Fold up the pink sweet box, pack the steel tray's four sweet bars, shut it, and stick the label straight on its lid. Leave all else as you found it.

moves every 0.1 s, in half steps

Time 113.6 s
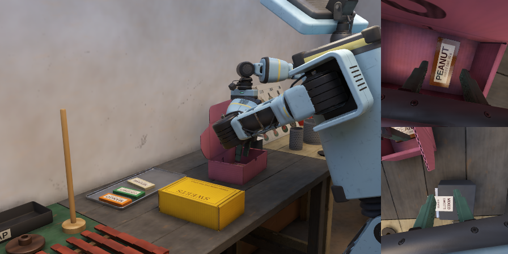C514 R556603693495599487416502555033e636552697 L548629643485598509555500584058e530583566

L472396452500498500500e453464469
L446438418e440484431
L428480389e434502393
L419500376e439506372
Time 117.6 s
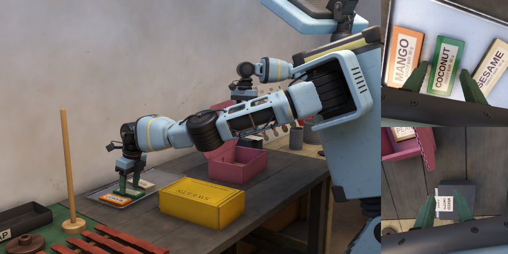C514 R556603692495599487416502555033e636553697 L442641584485599509553500585058e509574531

L500514500
L500506500
hold
L500500500500500500487
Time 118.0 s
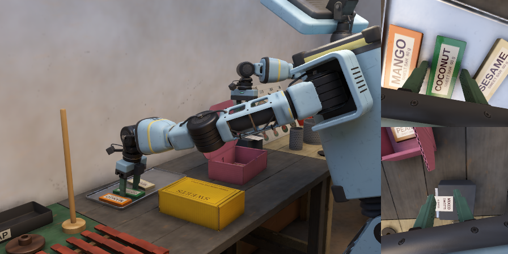C514 R556603692495599487416502555033e636552697 L442642585485598509553500585058e510575532

hold
L500500500
L500500500500500500497
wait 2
L500448500
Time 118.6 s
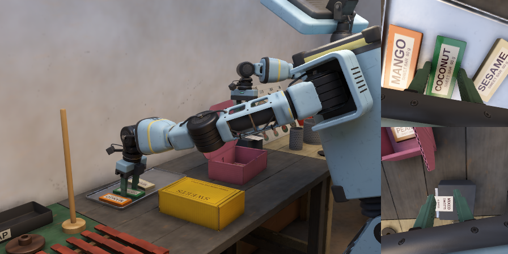C514 R556603692495599487416502555033e636552697 L442642585485598509553500585047e510575532

L500394500e478456464
L502360501
L514368500
L544414498
